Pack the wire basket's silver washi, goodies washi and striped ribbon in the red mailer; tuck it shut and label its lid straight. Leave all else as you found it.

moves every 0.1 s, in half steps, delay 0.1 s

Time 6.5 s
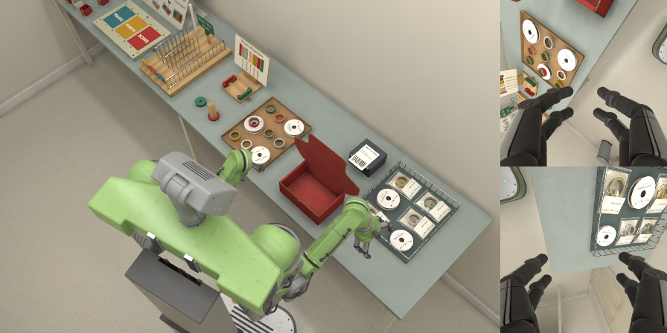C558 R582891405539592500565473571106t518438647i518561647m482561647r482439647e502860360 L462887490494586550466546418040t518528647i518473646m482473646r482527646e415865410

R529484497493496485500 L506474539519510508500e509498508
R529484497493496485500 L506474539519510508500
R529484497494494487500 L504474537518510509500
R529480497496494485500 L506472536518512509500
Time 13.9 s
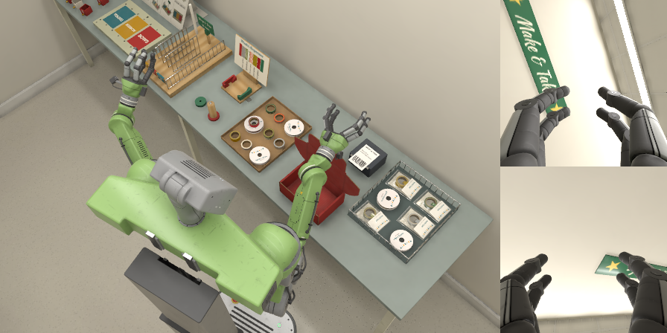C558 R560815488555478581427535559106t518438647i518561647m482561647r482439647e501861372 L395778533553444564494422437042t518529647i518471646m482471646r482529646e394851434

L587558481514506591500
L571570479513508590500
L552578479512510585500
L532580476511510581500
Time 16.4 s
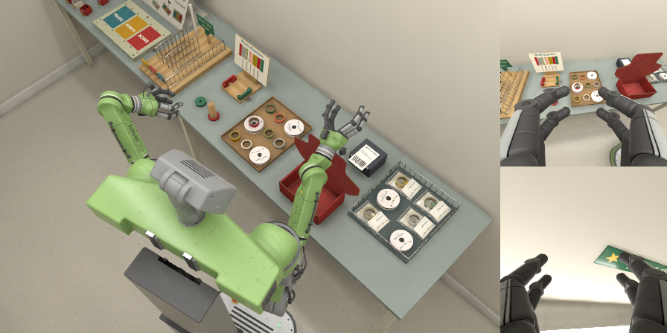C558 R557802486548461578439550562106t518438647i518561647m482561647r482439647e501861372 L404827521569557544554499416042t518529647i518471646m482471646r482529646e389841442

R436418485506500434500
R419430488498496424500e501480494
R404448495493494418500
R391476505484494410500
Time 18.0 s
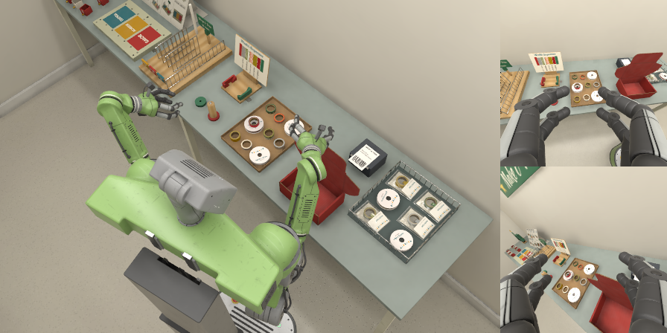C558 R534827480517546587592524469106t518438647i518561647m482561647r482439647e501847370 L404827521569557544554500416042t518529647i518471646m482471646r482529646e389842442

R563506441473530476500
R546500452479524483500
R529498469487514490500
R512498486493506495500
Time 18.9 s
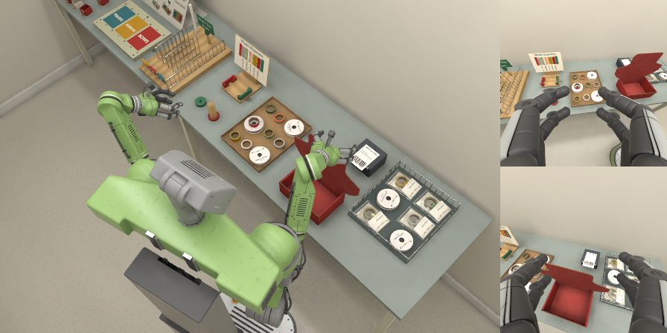C558 R548829467543558569585500447106t518438647i518561647m482561647r482439647e501846371 L404827521569557544554500416042t518529647i518471646m482471646r482529646e389842442

B507486483
R505500496 B514472468
B520459455
B523451447
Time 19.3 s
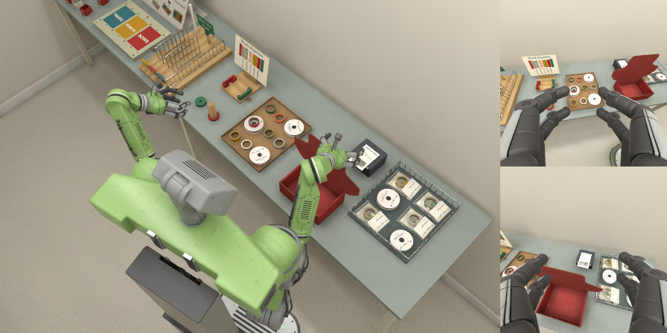C558 R561828459548557566581499442106t518438647i518561647m482561647r482439647e514846364 L421827522572557539549499413042t518529647i518471646m482471646r482529646e409842445

B524449444
B523451445
B519458452
B514469464
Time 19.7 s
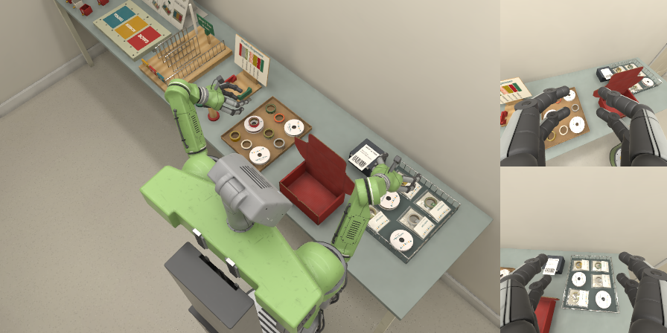C558 R605831433557558558571501429106t518438647i518561647m482561647r482439647e536846349 L478827519577558527533500406042t518529647i518471646m482471646r482529646e445842446

B508483480
hold
hold
hold
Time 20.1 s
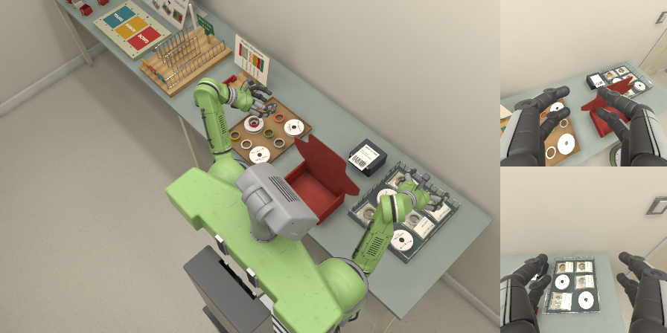C558 R613829424561558555567500426106t518438647i518561647m482561647r482439647e540846345 L490826515578557523529500404042t518529647i518471646m482471646r482529646e453842445

hold
hold
hold
hold
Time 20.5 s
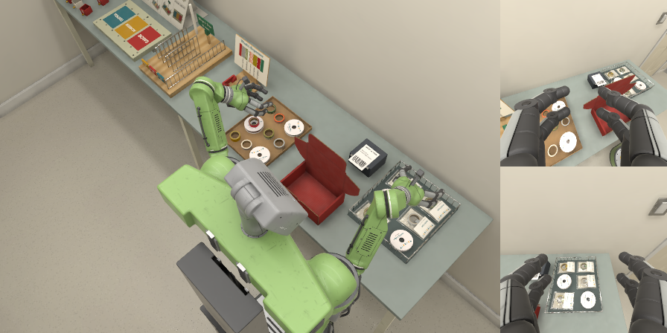C558 R612829425561558554567500426106t518438647i518561647m482561647r482439647e540846345 L489827517579557523528499404042t518529647i518471646m482471646r482529646e453842446

hold
hold
hold
R498500499 L498502499
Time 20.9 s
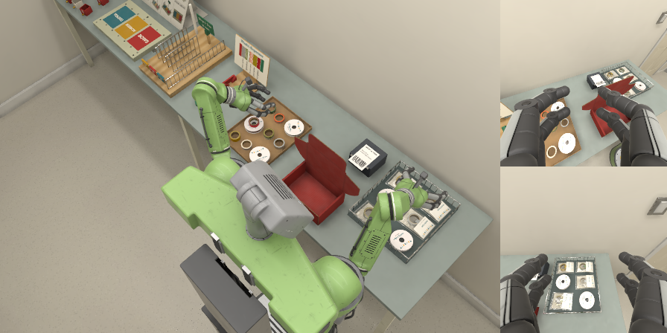C558 R612829424561558555567500426106t518438647i518561647m482561647r482439647e540846345 L490827516578557523529500404042t518529647i518471646m482471646r482529646e453842445

R502508497e502508501 L502506497e502508501
R503516495e502516501 L503512495e502516501
R503524495e502526501 L503522495e499524502
R501532496e500534500 L501530496e499534502
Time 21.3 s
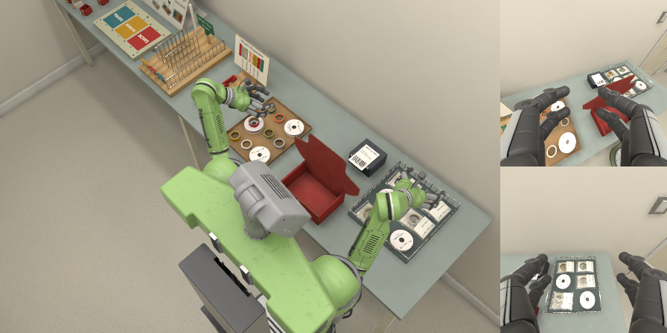C558 R612832425561558555567500426106t518438647i518561647m482561647r482439647e540849345 L490829516579557523529500404042t518529647i518471646m482471646r482529646e453845445

R497540498e500540500 L498540496e500540500
R497546498e498544499 L497546498e501544498
R500550497e498546496 L498550499e501548498
R501548496e498546499 L500546497e500548500
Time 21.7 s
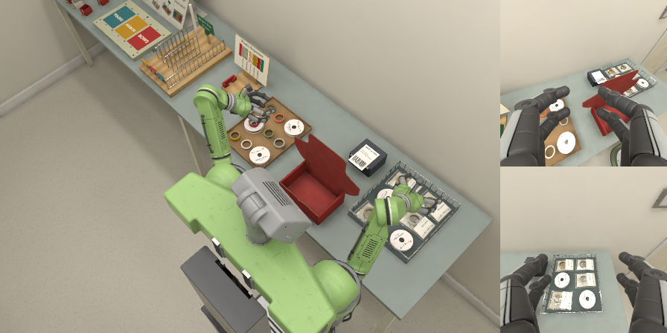C558 R612842425561558555567500426106t518438647i518561647m482561647r482439647e539858345 L489839516579557523529499404042t518529647i518471646m482471646r482529646e453855445

R501546496e500546500 L501544496e500546500
R501542496e502544501 L501542496e500544500
R500540497e502542501 L501540496e500542500
R500540497e500542500 L500540497e500542500
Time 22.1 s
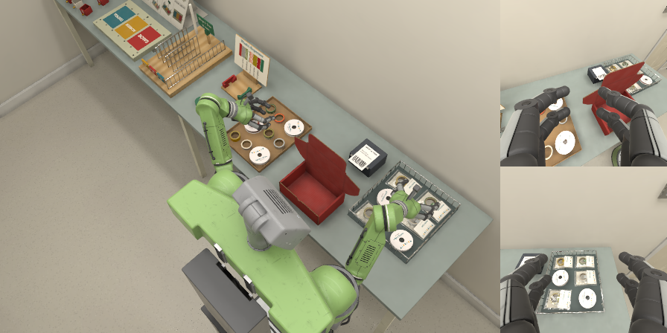C558 R612852425561558555567500426106t518438647i518561647m482561647r482439647e539868345 L490849516579557523529500404042t518529647i518471646m482471646r482529646e453865445

R500542497e500542500 L500542497e500544500
R500540497e502542501 L500538497e499542502
R500540497e502542501 L500538497e499542502
R501542496e500544500 L500542497e500542500
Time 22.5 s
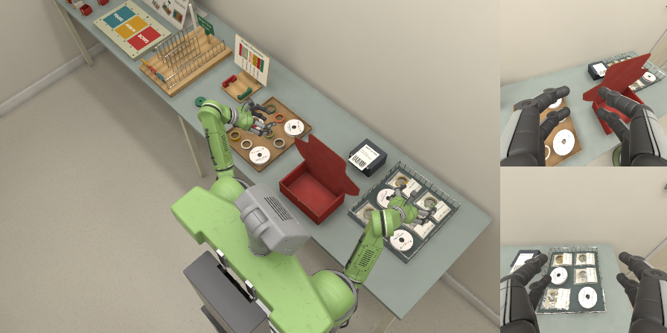C558 R612860425561558555567500426106t518438647i518561647m482561647r482439647e539875345 L490857516579557523529500404042t518529647i518471646m482471646r482529646e453872445

R501540496e500542500 L501540496e500542500
R500540497e500542500 L501538496e500542500
R500542497e500542500 L500540497e500542500
R500540497e500542500 L500538497e500540500
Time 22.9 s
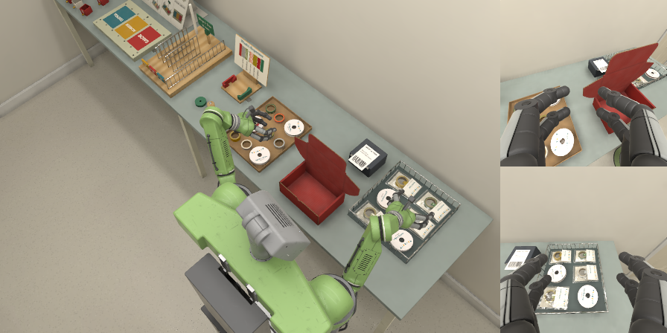C558 R612871425561558555567500426106t518438647i518561647m482561647r482439647e539887345 L490868516579557523529500404042t518529647i518471646m482471646r482529646e453883445

R500538497e500540500 L500538497e500540500
R500538497e500540500 L500538497e500540500
R501538496e500540500 L500538497e500540500
R501536496e502540501 L500536497e500540500
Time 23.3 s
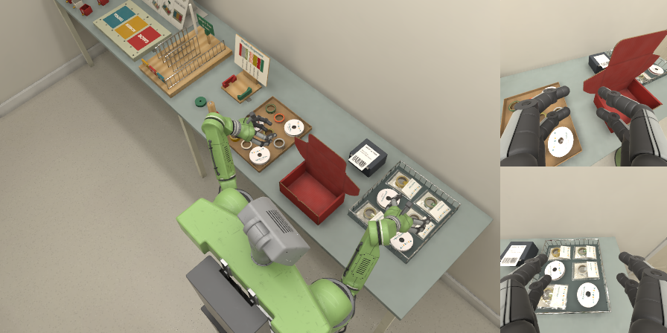C558 R612879425561558555567500426106t518438647i518561647m482561647r482439647e539896345 L490877516579557523529500404042t518529647i518471646m482471646r482529646e453892445

R500538497e502540501 L500536497e500540500
R500538497e500540500 L500536497e500540500
R500538497e500538500 L500536497e500540500
R500538497e500538500 L501538496e500540500
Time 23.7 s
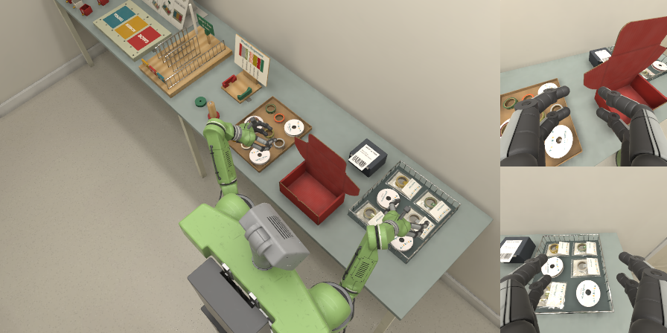C558 R612888425561558555567500426106t518438647i518561647m482561647r482439647e539904345 L490885516579557523529500404042t518529647i518471646m482471646r482529646e453901445

R500536497e502538501 L501536496e500538500
R500530497e502536504 L500530497e500534503
R500522497e504530505 L500520497e499528504
R500512497e502518504 L500512497e499518504
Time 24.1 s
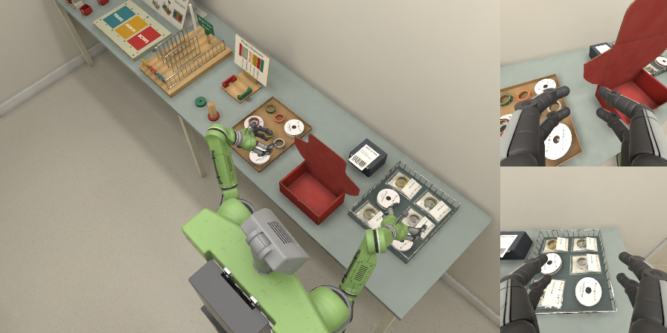C558 R612895425561558555567500426106t518438647i518561647m482561647r482439647e540912345 L490893516579557523529500404042t518529647i518471646m482471646r482529646e453908445

R500504497
hold
hold
hold
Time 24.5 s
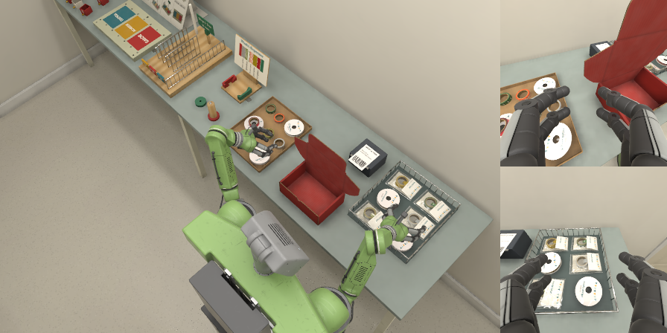C558 R612896425561558555567500426106t518438647i518561647m482561647r482439647e540913345 L490894516579557523529500404042t518529647i518471646m482471646r482529646e453909446

R496510495498500503500
R494522491494500508500e502504504
R492536490489500512500e505506506
R491546489486500517500e504502505
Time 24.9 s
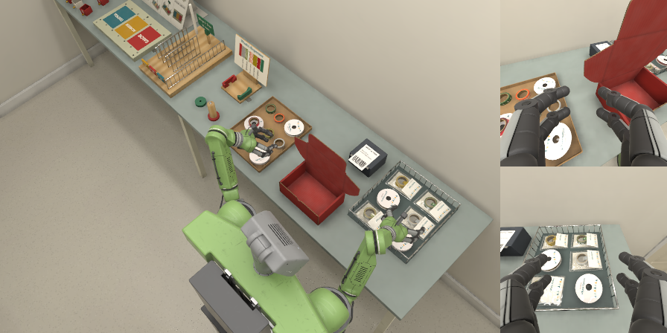C558 R611900424558562553567500426106t518438647i518561647m482561647r482439647e540914346 L490894516579557523529500404042t518529647i518471646m482471646r482529646e453909446

R491560489485500519500
R496570492483500517500
R503568500489500512500
R510554507495500507500
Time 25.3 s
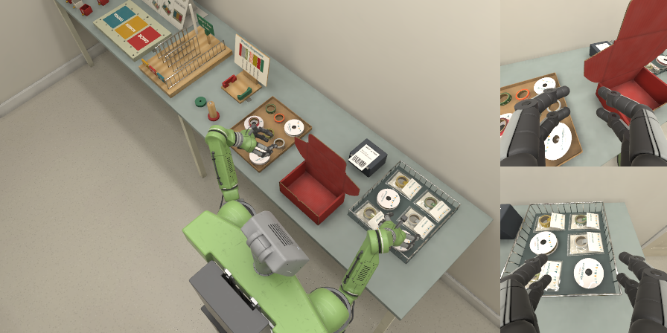C558 R610912422551573546567500426106t518438647i518561647m482561647r482439647e541913346 L490894516579557523529500404042t518529647i518471646m482471646r482529646e453909446

R511540508
R510526507
R506514502
hold
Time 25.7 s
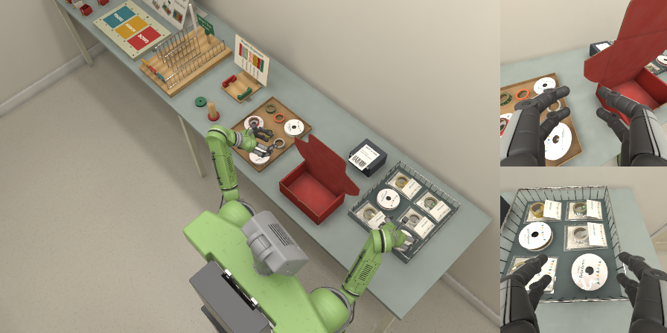C558 R612922425548576544567500426106t518438647i518561647m482561647r482439647e541916346 L490894516579557523529500404042t518529647i518471646m482471646r482529646e453909446

hold
hold
R502508504t500496500i500504500m500504500r500495500
R506518509
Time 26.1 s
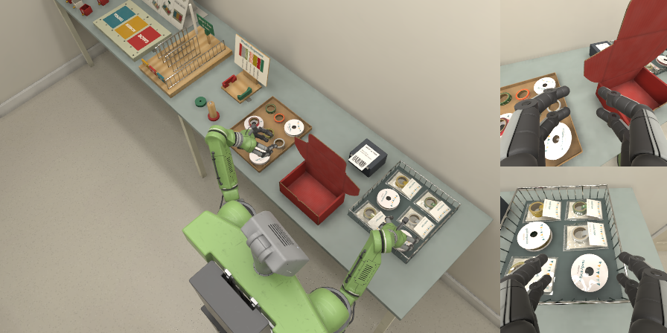C558 R612923425549576544567500426109t518437647i518562647m482562647r482438647e541916346 L490894516579557523529500404042t518529647i518471646m482471646r482529646e453909446

R511530512r500497500
R512536514
R513540509i500501500m500501500
R513542502
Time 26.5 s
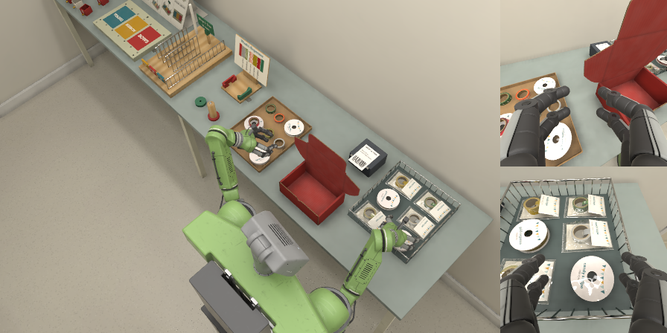C558 R615931428548576544567500426115t518434647i518565647m482565647r482434647e542918347 L490894516579557523529500404042t518529647i518471646m482471646r482529646e453909446

R509538497
R505528496
R502520497
R500514497
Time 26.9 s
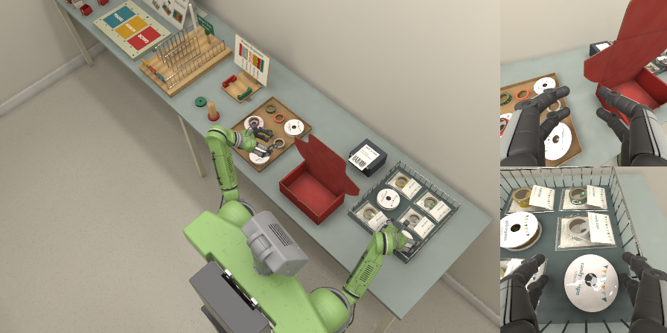C558 R616937428549576544567500426115t518434647i518566647m482566647r482434647e541921346 L490894516579557523529500404042t518529647i518471646m482471646r482529646e453909446

hold
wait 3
Rt500503500i500497500m500497500r500503500
Rt500509500i500492500m500491500r500508500
Rt500512500i500488500m500488500r500512500
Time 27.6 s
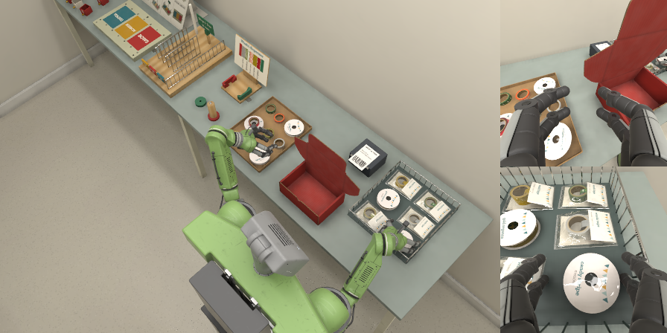C558 R616938428549575544567500426108t518438647i518562647m482563646r482437647e541921345 L490894516579557523529500404042t518529647i518471646m482471646r482529646e453909446

Ri500488500m500487500r500512500
Rt500505500i500488500m500487500r500512500
Rt500504500i500495500m500494500r500506500
Rt500505500i500495500m500494500r500506500
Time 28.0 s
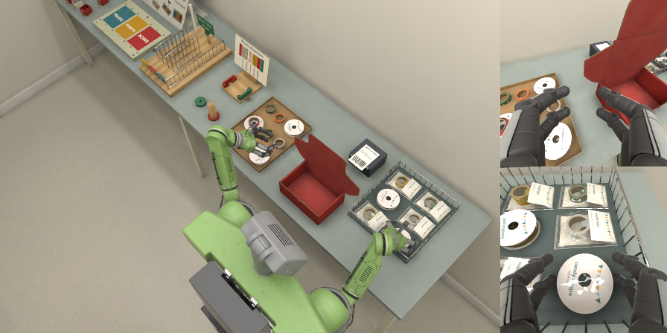C558 R616938428549575544567500426084t518448647i518549647m482551646r482449646e541921345 L490894516579557523529500404042t518529647i518471646m482471646r482529646e453909446

Rt500502500i500499500m500498500r500502500
Rt500497501i500493500m500492501r500508501
Rt500500501i500489500m500486501r500513501
Rt500504500i500487499m500483500r500516500
